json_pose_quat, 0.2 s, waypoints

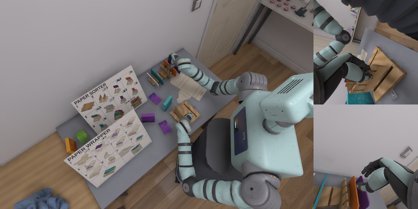R 446 -508 203, 31 -22 -92, 25 -92 30, 26, tips 13 20 105, 20 58 105, 5 59 105. L 290 -160 84, 28 -32 -90, 60 80 -10, 0, tips 13 -33 105, 22 -45 106, 6 -47 105. Base. Camera 400 288 1107, 8 -45 -89, -98 -18 1
{"right": {"position": [0.446, -0.508, 0.203], "rotation": [0.134, 0.969, 0.149, 0.141], "gripper": 0.026, "thumb": [0.013, 0.020, 0.105], "index": [0.020, 0.058, 0.105], "middle": [0.005, 0.059, 0.105]}, "left": {"position": [0.290, -0.160, 0.084], "rotation": [0.187, 0.299, 0.929, -0.113], "gripper": 0.000, "thumb": [0.013, -0.033, 0.105], "index": [0.022, -0.045, 0.106], "middle": [0.006, -0.047, 0.105]}, "base": [0.000, 0.000, 0.000]}

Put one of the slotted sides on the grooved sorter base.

{"right": {"position": [0.450, -0.515, 0.196], "rotation": [0.137, 0.977, 0.071, 0.151], "middle": [0.005, 0.058, 0.105]}, "left": {"position": [0.289, -0.160, 0.078], "rotation": [0.185, 0.292, 0.932, -0.111], "thumb": [0.017, -0.059, 0.093], "index": [0.018, -0.034, 0.102], "middle": [0.005, -0.037, 0.100]}}
